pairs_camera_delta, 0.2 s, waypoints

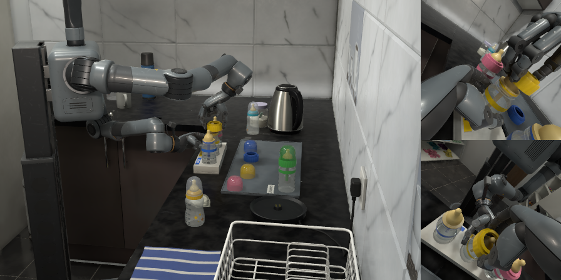R 11 -57 1998, 1 95 32, -100 -1 8, 49, tips 16 8 124, 26 75 125, 6 73 124, -13 42 57. L 4 19 2029, 96 28 -6, -16 32 -93, 49, tips 17 -11 124, 26 -77 124, 6 -78 124, -14 -43 57. Base. Camera 727, -1 -95 -32

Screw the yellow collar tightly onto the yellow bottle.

R: position x=+0 y=+0 z=+0 rotation rx=-0.2 ry=+0.2 rz=-0.1 grip=-15 thumb thumb_x=+2 thumb_y=+26 thumb_z=-4 index index_x=-1 index_y=-13 index_z=-2 middle middle_x=+0 middle_y=-11 middle_z=-3 ring ring_x=+0 ring_y=+0 ring_z=+0 | L: position x=+0 y=+0 z=+0 grip=-15 thumb thumb_x=+2 thumb_y=-25 thumb_z=-4 index index_x=-1 index_y=+12 index_z=-2 middle middle_x=+0 middle_y=+12 middle_z=-3 ring ring_x=+0 ring_y=+1 ring_z=+0 | base forward=+0 left=+0 turn_left=+0.0
